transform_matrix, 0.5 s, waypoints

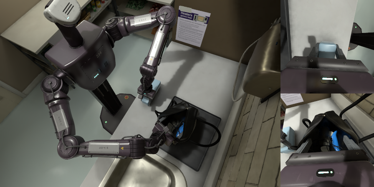R 622 4 1064, 13 83 -55, 99 -16 0, 110. L 371 73 941, 3 -26 -97, -99 -11 0, 50. Base. Camera 690 -219 1907, -36 29 -89, 79 60 -12
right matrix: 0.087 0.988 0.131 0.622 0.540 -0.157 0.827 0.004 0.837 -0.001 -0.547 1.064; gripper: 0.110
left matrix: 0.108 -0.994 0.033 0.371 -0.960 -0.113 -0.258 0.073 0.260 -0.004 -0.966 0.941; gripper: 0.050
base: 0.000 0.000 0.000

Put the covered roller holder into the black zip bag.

right matrix: 0.087 0.987 0.132 0.622 0.541 -0.158 0.826 0.004 0.837 -0.001 -0.548 1.064
left matrix: 0.107 -0.994 0.034 0.368 -0.960 -0.112 -0.258 0.071 0.260 -0.005 -0.966 0.985; gripper: 0.040
